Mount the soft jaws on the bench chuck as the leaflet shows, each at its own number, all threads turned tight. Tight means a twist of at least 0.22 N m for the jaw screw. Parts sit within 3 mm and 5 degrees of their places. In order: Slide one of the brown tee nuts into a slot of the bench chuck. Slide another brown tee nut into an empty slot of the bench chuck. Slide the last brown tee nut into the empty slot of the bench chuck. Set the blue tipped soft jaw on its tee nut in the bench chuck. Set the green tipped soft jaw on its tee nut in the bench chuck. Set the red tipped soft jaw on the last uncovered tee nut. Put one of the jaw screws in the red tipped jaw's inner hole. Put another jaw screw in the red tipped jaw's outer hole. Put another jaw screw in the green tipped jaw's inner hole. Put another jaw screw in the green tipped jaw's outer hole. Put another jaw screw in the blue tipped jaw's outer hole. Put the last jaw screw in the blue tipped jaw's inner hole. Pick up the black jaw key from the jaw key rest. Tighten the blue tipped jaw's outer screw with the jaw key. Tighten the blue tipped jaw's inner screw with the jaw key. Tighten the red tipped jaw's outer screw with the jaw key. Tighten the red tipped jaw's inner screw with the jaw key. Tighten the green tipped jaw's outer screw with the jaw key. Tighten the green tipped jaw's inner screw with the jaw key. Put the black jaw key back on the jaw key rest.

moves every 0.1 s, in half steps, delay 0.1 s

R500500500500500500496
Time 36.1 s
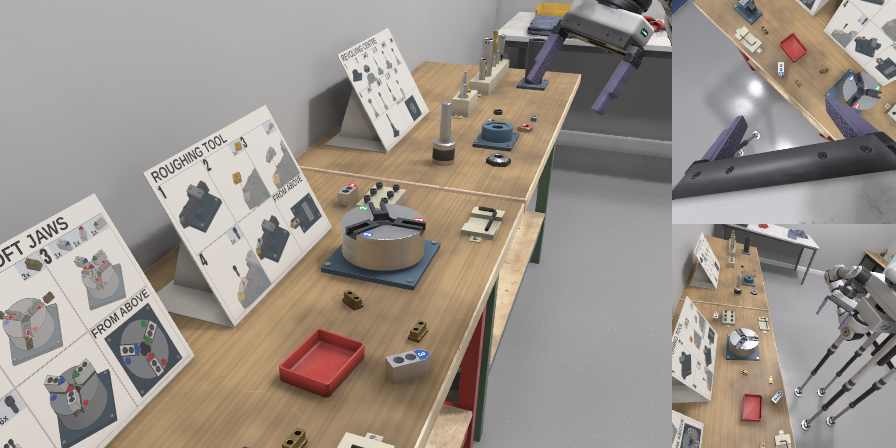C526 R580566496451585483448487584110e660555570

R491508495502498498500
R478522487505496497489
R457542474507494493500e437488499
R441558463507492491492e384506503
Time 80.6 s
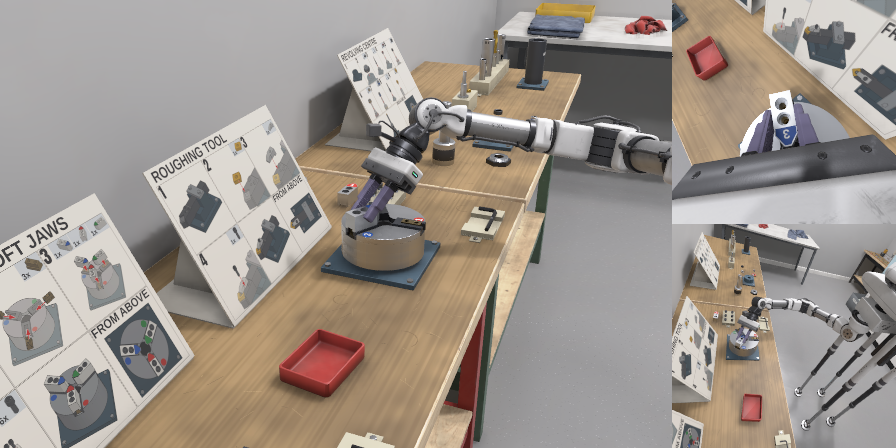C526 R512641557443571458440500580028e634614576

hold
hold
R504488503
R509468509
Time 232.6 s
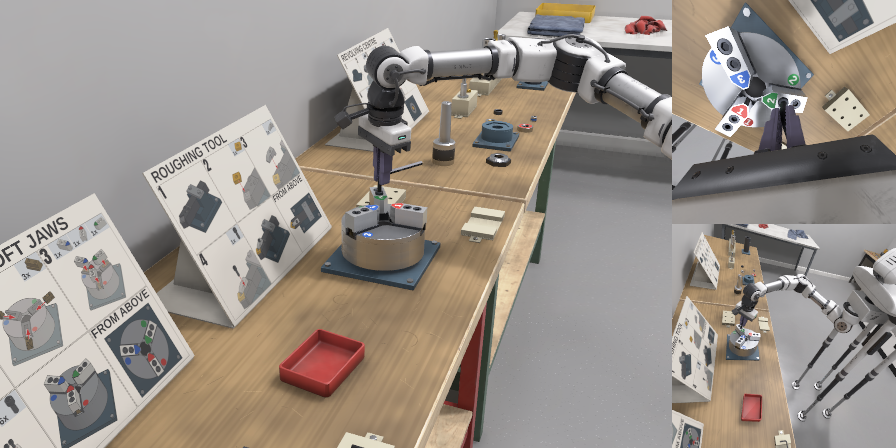C526 R524632578499600508448492585008e613576586

R499500504490478499500
R500500502498470500500
hold
R500502502500500500500
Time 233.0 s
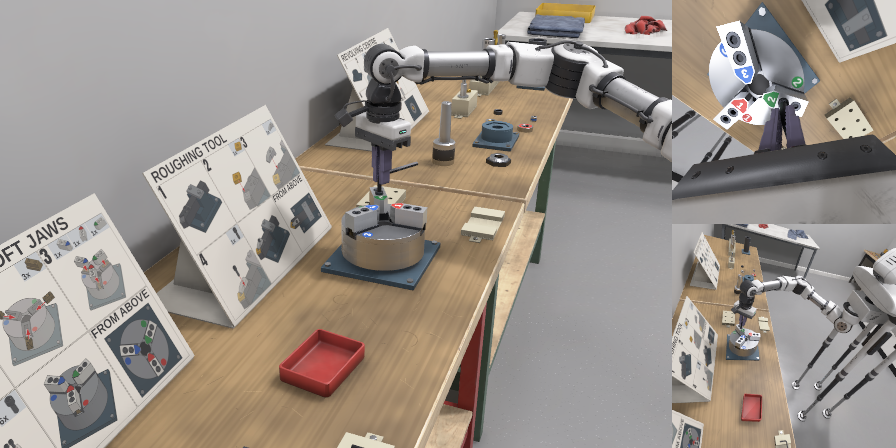C526 R523632579500600500436500577008e613579587

R500504500500510500500
R500506500500514500500
R500504500500514500500
R500504500500512500500
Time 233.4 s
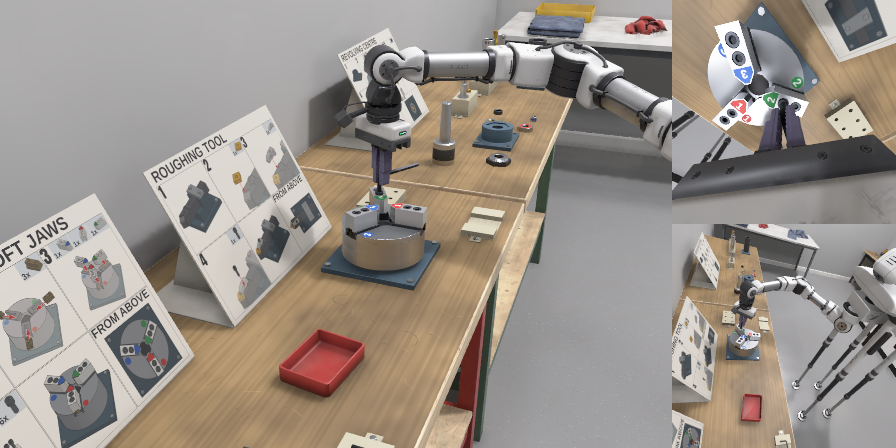C526 R523633579500600500440500580008e613579587

R500504500500508498500
hold
hold
R500504502500500500513
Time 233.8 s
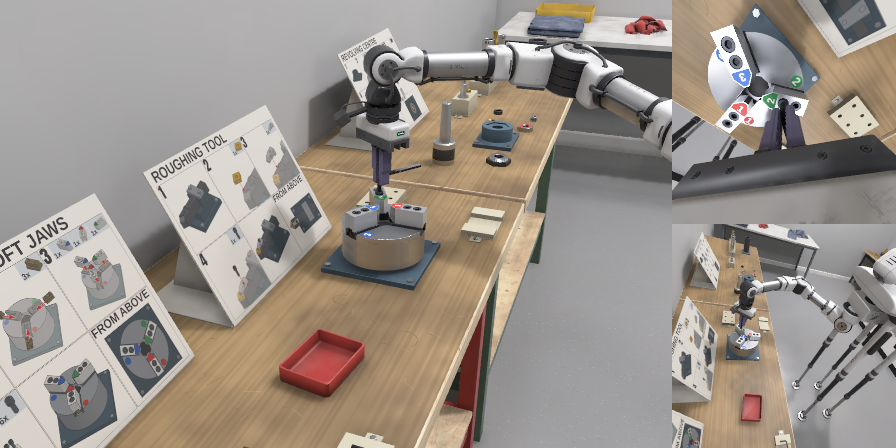C526 R523633579500600500445500583008e613579587

hold
hold
hold
hold
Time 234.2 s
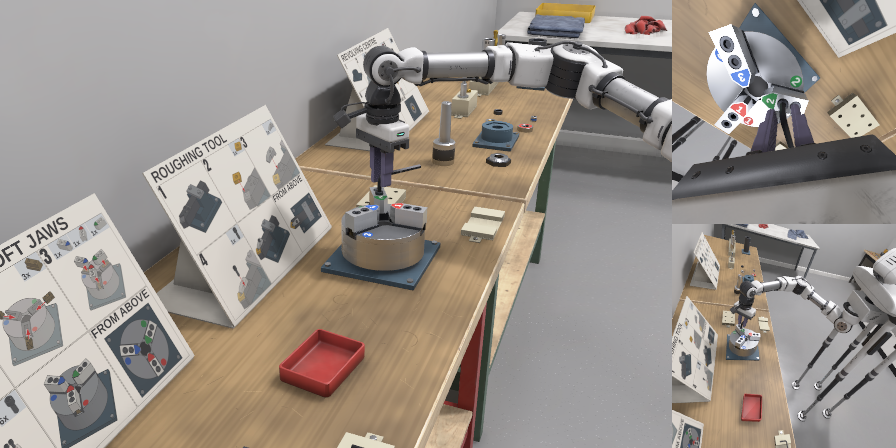C526 R523633579500600500445500583021e613579587

hold
R496500497
R482496487
R465492477500500500492
R453488479
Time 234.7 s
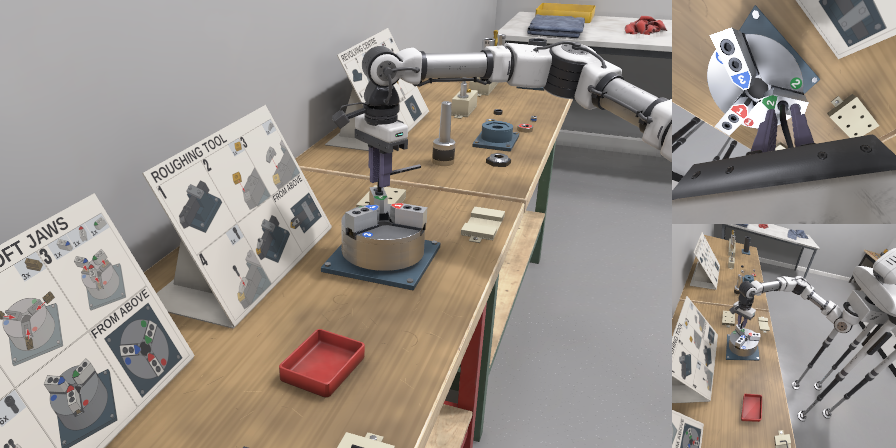C526 R522633578500600500445500583021e611579586

R451490493500498502479
R467494530500494502500
R495498562500488500500
R536500570500484500500
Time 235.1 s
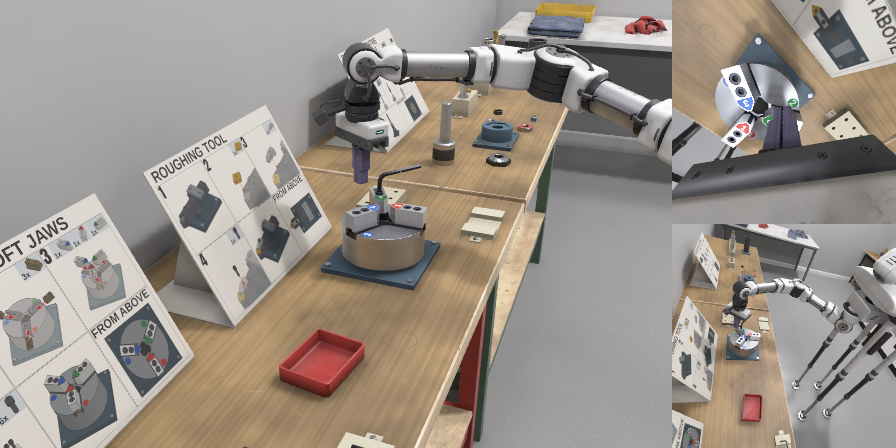C526 R513631578500600500443500582000e603579580

R571500555500484500500
R589498511500482500500
R586498466500482500500
R555502429500482500500
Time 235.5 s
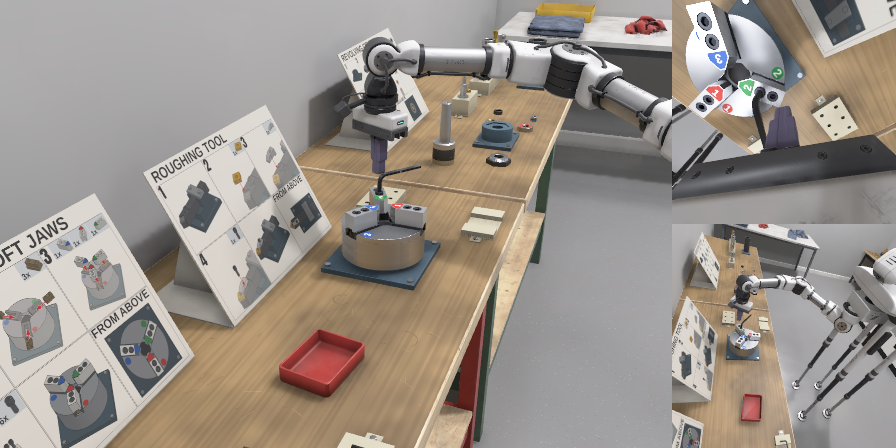C526 R525631588500600500433500575000e615579588

R513502407500482500500
R466500414500482498500
R428500439498482498500
R411502485498482500500
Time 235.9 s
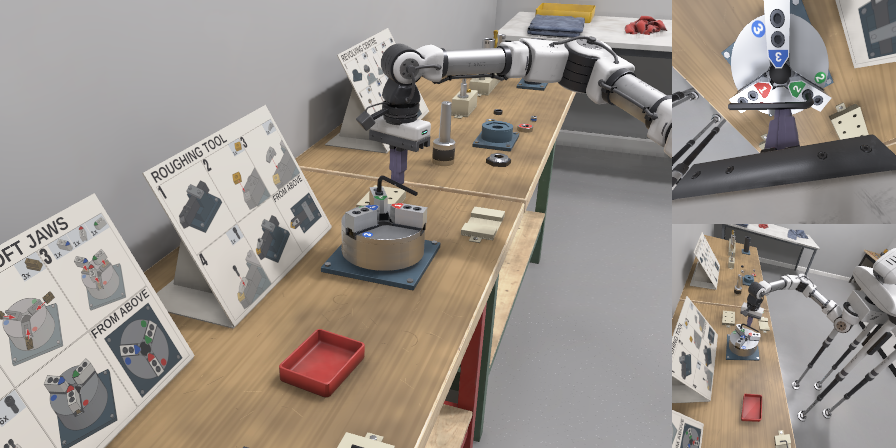C526 R529631572500600501424499565000e618577589

R415504532500482500500
R445502573500482500500
R485500593500482502500
R534500586502482502500
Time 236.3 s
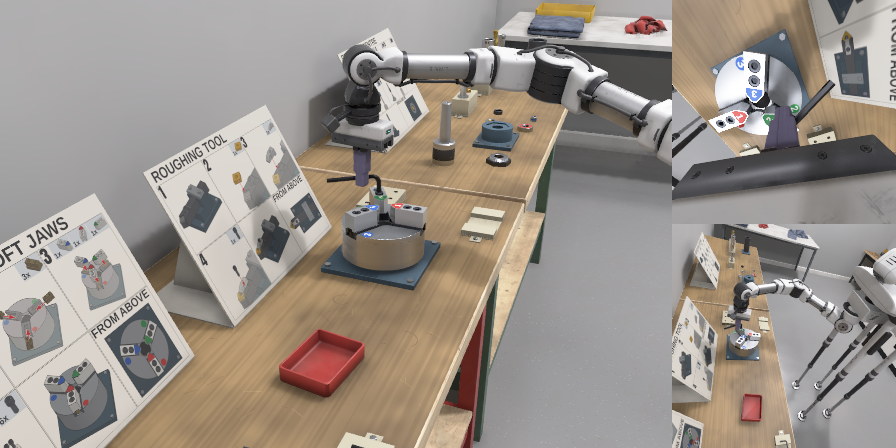C526 R513631576501600500416501554000e602580580

R572500561502482502500
R589500515500482500500
R585500468500482500500
R555500427500482500500
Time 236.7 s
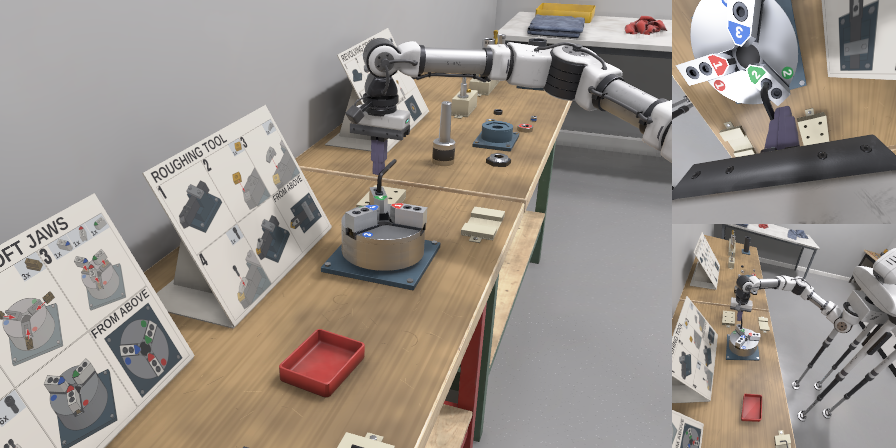C526 R525631588500600500409500542000e615580588

R515500409500484498500
R466500416500482498500
R428502439498482500500
R411502485498482500500
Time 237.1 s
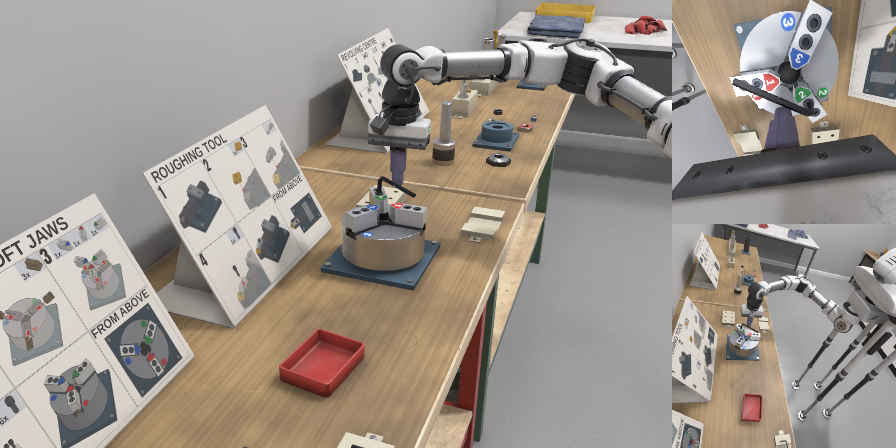C526 R529631572500600501405500530000e617578589

R415502530500482500500
R445500571500482500500
R485500591500482500500
R534502588502482502500
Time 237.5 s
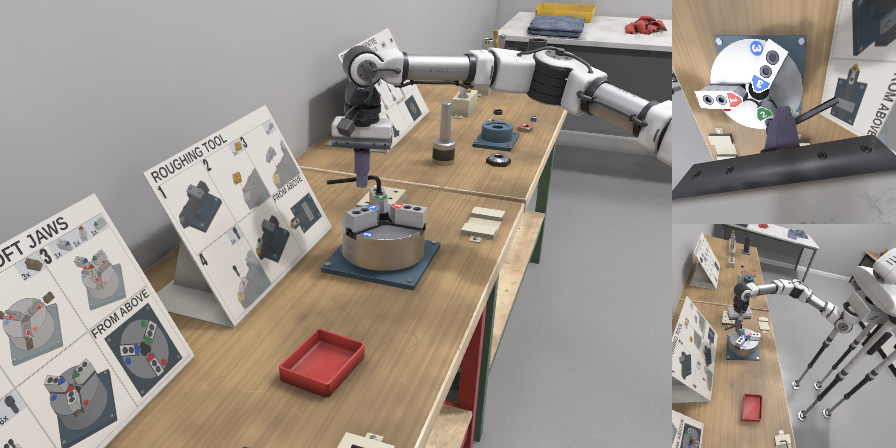C526 R513632576501600500401501516000e602581580

R572502563502482502500
R589500515500482500500
R585498468500482500500
R557500429500482500500
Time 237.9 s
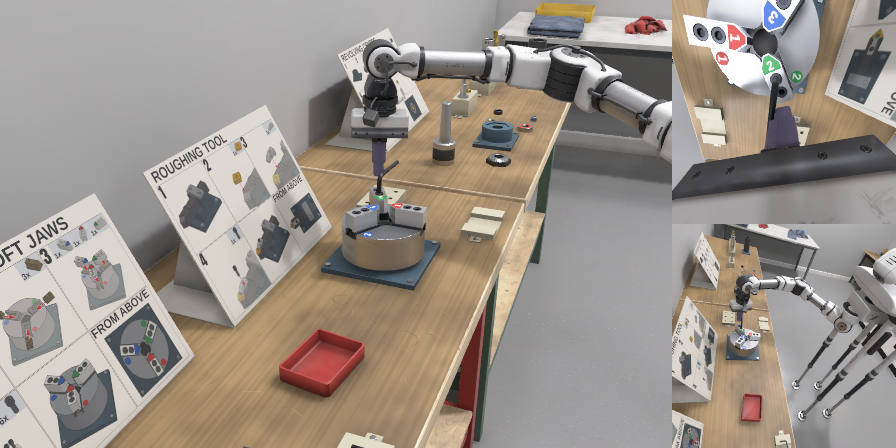C526 R525632588500600500400500503000e615581588

R517500410500484498500
R466500414500482498500
R428502437498482498500
R411502483498482500500
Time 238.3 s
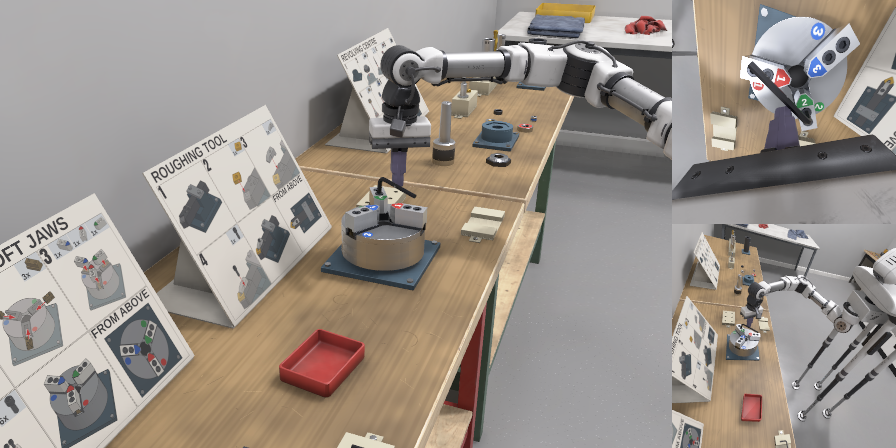C526 R529632572500600501401500490000e617579589

R415502530500482500500
R445502571500482500500
R485502593500482502500
R534500588502484502500
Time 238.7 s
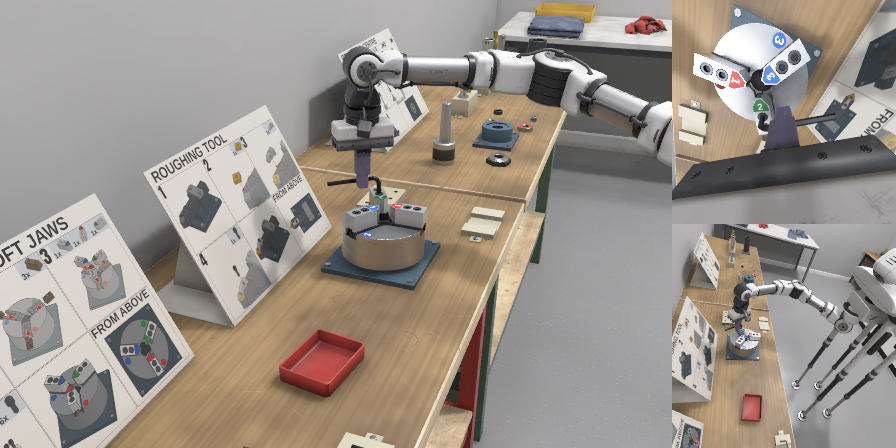C526 R513632575501600500403501476000e602582580

R570498563502484502500
R587498515500482500500
R587500470500482500500
R557500429500482500500
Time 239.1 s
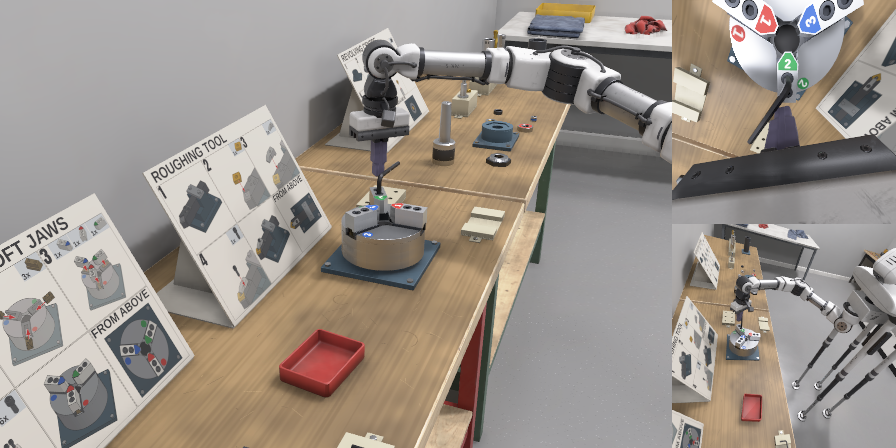C526 R525632588500600500407500464000e615582588

R517500410500482500500
R468502415500482498500
R430502439500484498500
R411502483498490498500
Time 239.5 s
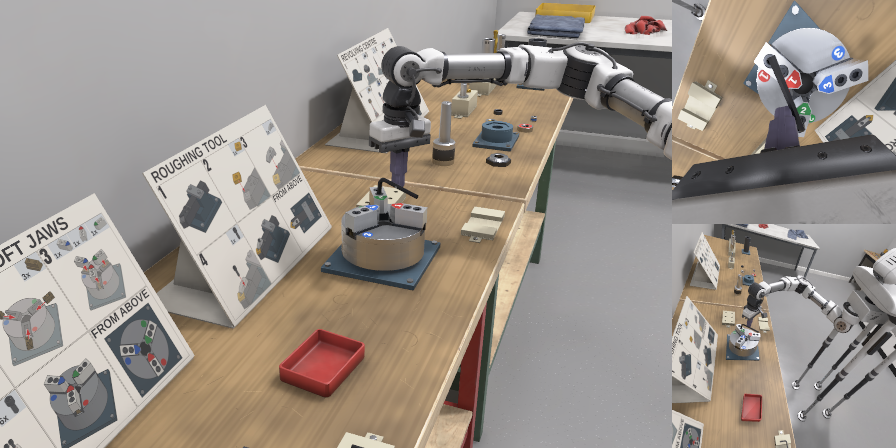C526 R529632572500600500412500452000e618581590

R413502528
R440502562
R473500577502500502500
R500500569
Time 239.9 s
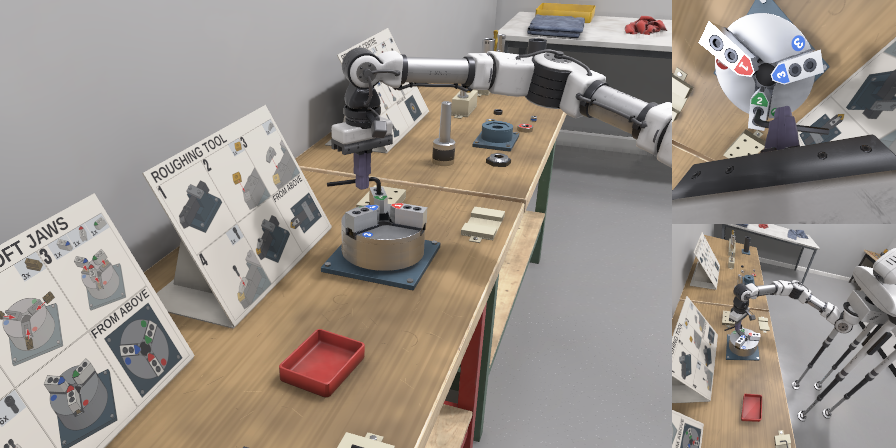C526 R513633575501600499415501448000e602582580

R513498548
R508490515
R500480486500500500526
R511476469
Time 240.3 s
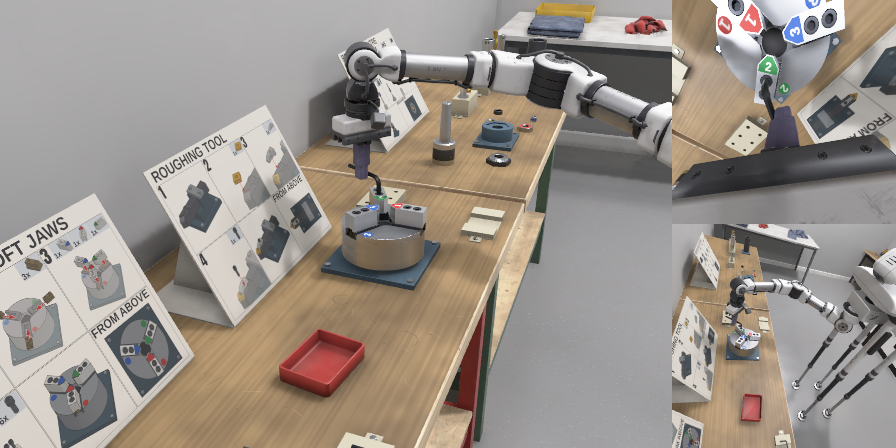C526 R514632585500600500415500448000e603582581

R528476472
R541484484
R542494492
R527500498
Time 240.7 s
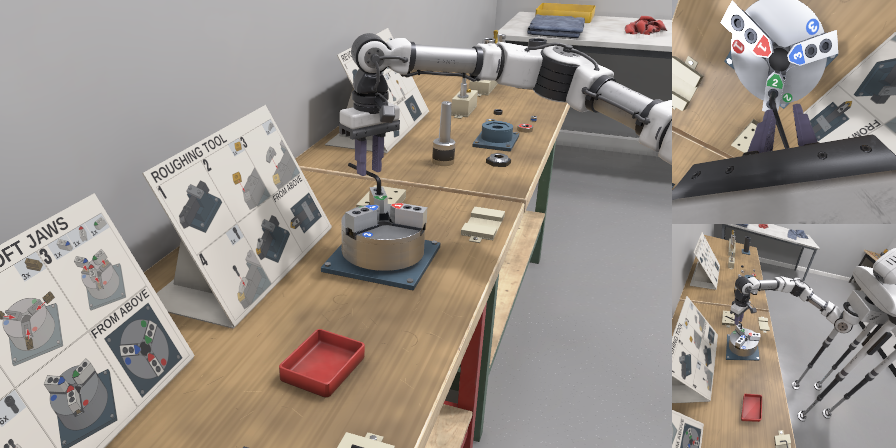C526 R519627580500600500415500448026e608579584

hold
hold
hold
R500520500498498498497
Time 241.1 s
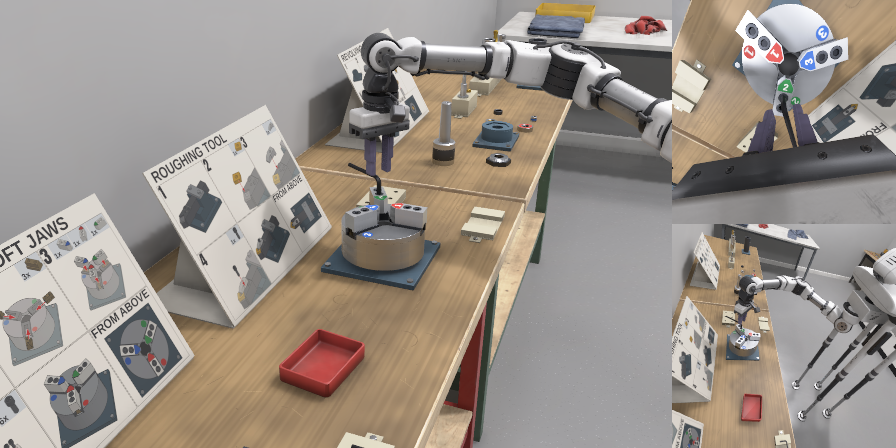C526 R522627579500600500415500448026e611579586

R498538502496494497494
R498538502
R500522500498498500500
R500510500
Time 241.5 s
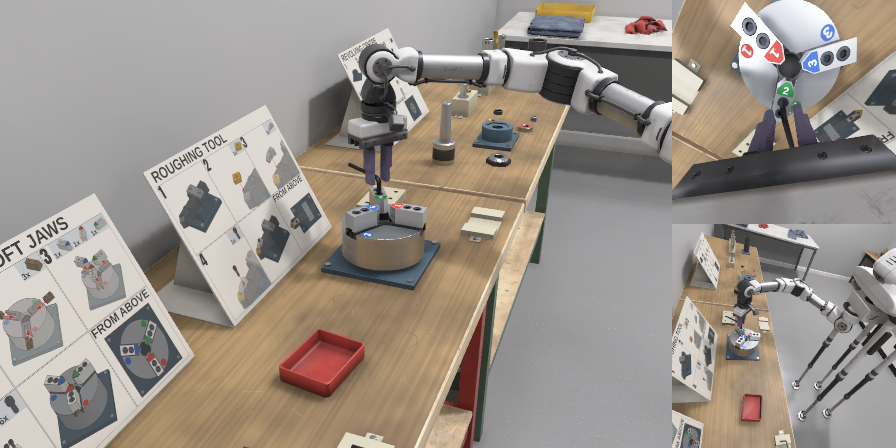C526 R522633580501600498416500445026e610582586

R500504500500500500480
hold
hold
hold
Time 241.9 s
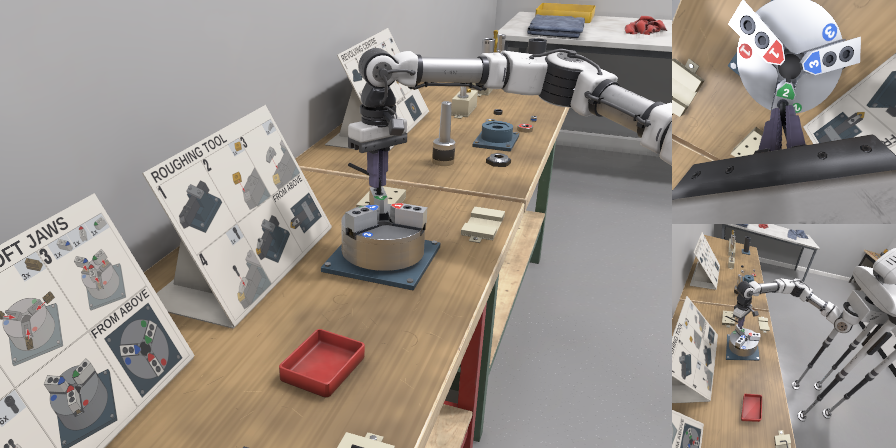C526 R522634579501600498416500445008e611583586

R500500500500506500500
R502502500502534500500
R502502500504562503500
R504502501504576503500
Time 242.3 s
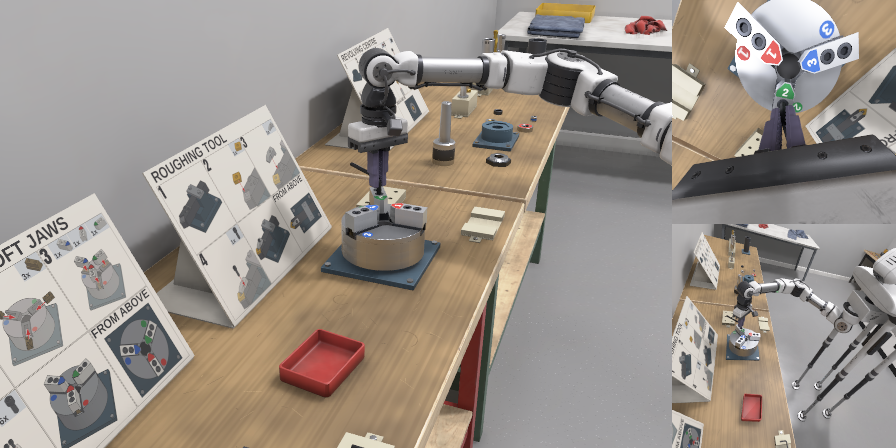C526 R522634580501600498411500454008e611583586

R504502501502580500500
R502502500500580498500
R502502498498580500500
R502502498498580500500
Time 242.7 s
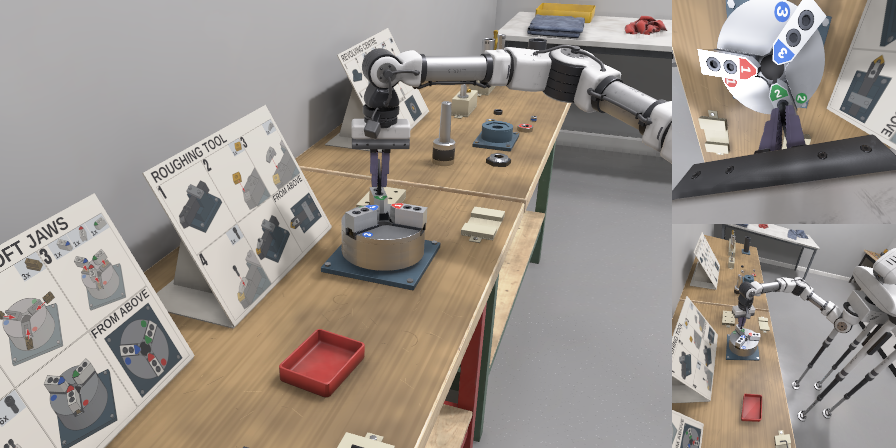C526 R522634580500600500401500510008e612581587

R502502498500576500500
R500502498500550500500
hold
hold
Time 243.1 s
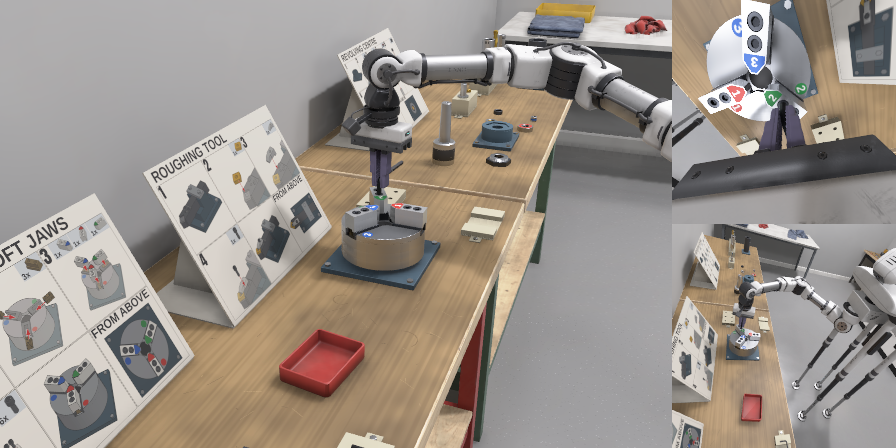C526 R523634579501600500417501556008e612579587

hold
R498502500500490502500
R498502500500478502516
R498502500500482502500
